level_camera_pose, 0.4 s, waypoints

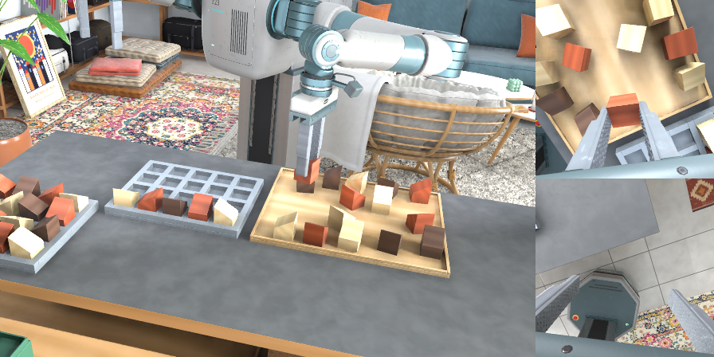R -408 362 1398, 0 100 0, -77 0 64, 128. L 120 510 1031, 0 100 0, -50 0 -86, 39. Base. Camera 620, 3 47 88, 100 -7 0
R398591600500600500423500564128 L530628508500600500450500414039 B500500500

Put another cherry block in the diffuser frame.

R398591599500600500423500564128 L492622509500600499415500447027
